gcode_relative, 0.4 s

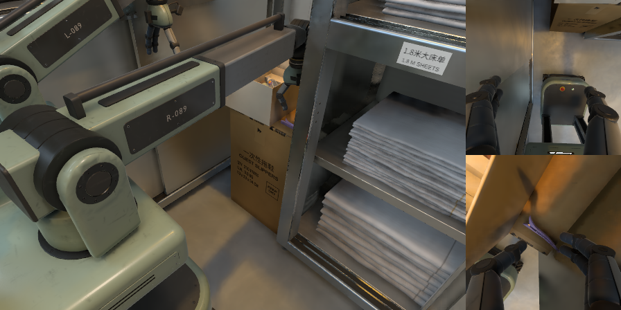R 758 -76 627, 9 -2 -100, 63 -77 8, 52, tips 0 -35 145, 12 34 146, -12 34 146. L 482 238 787, 0 0 -100, 0 -100 0, 126, tips 0 75 145, 12 -74 147, -12 -74 147. Camera -1 -551 1133, 54 55 -64, 71 -70 0

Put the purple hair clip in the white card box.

T1 G91 G1 X-0.4 Y-0.5 Z-27.1
